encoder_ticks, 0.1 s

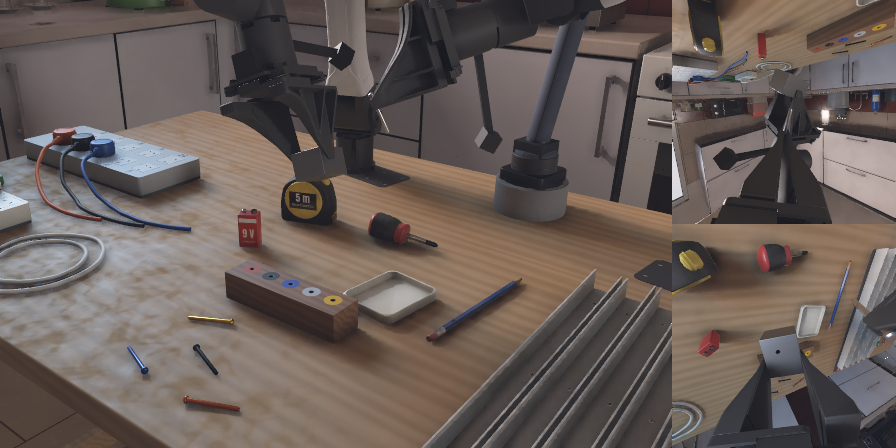R joints 28 11 92 61 71 12, 335 -82 135, 8 42 -91, -34 87 37, 40. L joints 77 -10 127 -5 133 1, 260 -49 188, 82 -50 -28, 56 79 25, 3. Camera 834 503 377, -62 -68 -39, -74 67 0
2363,2170,3094,2742,2851,2182,40,2923,1934,3498,1993,3564,2060,3

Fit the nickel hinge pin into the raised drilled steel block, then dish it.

2363,2170,3094,2742,2851,2182,30,2924,1934,3528,1921,3517,1958,0
